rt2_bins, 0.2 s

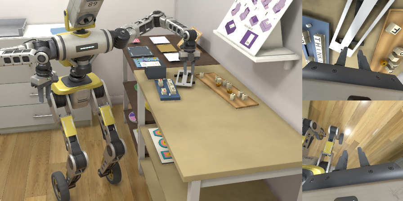R 270 -282 103, -12 -6 -99, 47 -88 0, 30. L 291 522 72, 11 -5 -99, 40 92 0, 30. Base. Camera 1723 -636 792, -76 48 -44, 53 85 1

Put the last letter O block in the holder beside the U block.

0 128 128 128 128 128 128 186 136 162 127 124 121 130 186 128 128 128
